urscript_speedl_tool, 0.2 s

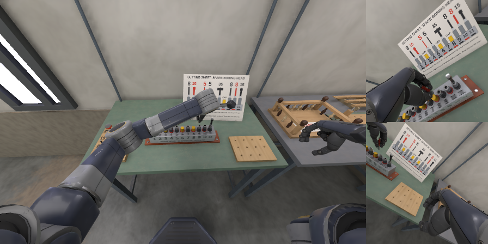R 440 359 236, -1 100 0, 0 0 100, 36, tips 15 21 125, 24 72 126, 7 72 125, -10 40 66, -21 40 59. L 86 440 448, -1 100 5, 5 5 -100, 0, tips 15 -40 125, 24 -57 125, 6 -52 125, -10 -42 59, -21 -40 54. Base. Head 0 46. Camera 616, 0 72 70, 100 0 0

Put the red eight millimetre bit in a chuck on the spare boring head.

speedl(in_tool([0.000, 0.000, 0.000, 0.00, 0.00, 0.00]), a=5) # right
rq_move(160) # right
set_thumb([0.000, 0.000, 0.000]) # right
set_index([0.000, 0.000, 0.000]) # right
set_middle([0.000, 0.000, 0.000]) # right
set_ring([0.000, 0.000, 0.000]) # right
set_little([0.000, 0.000, 0.000]) # right
speedl(in_tool([0.123, -0.012, 0.014, 0.01, 0.01, 0.00]), a=5) # left
rq_move(255) # left
set_thumb([0.000, 0.000, 0.000]) # left
set_index([0.000, 0.005, -0.002]) # left
set_middle([0.000, 0.000, 0.000]) # left
set_ring([-0.002, -0.002, -0.005]) # left
set_little([0.000, 0.000, 0.000]) # left
set_base([0.000, 0.000, 0.00])
set_head([0.00, 0.00])
